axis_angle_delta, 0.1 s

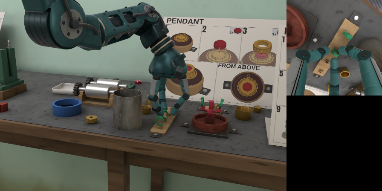R 445 -87 43, 0 0 -100, -28 96 0, 22, tips 0 -19 153, 17 10 153, -17 10 153. Base. Camera -237 -468 317, 80 53 -29, 56 -83 1

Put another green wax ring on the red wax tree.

position: 0.0 0.0 0.0; gripper: 1.8; thumb: 0.0 0.4 0.0; index: -0.3 -0.2 0.0; middle: 0.3 -0.2 0.0
base: 0.0 0.0 0.0
